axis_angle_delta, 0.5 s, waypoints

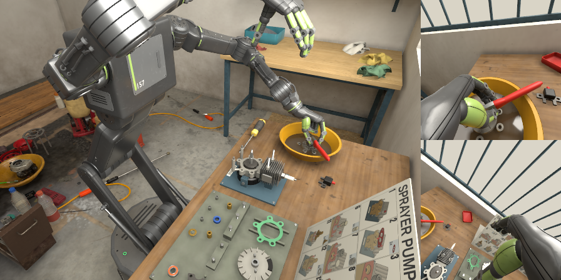R 497 6 1284, 0 0 -100, 100 0 0, 96, tips 15 -12 123, 21 106 124, 4 106 125, -13 107 122, -28 104 102. L 600 267 873, 30 -39 -87, -86 -50 -8, 7, tips 14 -39 124, 23 -61 125, 6 -61 124, -11 -43 56, -22 -42 51. Base. Camera 662 -599 1476, -40 69 -60, 87 49 -2

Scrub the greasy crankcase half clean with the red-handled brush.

right position: 0.0 0.1 0.0; rotation: 0.52 -0.83 -0.18 0.1
left position: -0.2 0.2 -0.1; rotation: -0.87 -0.48 0.07 0.7; gripper: 0.0; thumb: 0.6 -2.5 -1.1; index: -0.2 1.4 -0.5; middle: 0.0 0.9 -0.4; ring: 0.1 0.1 0.1; little: 0.1 0.0 0.0
base: 0.1 0.0 0.0
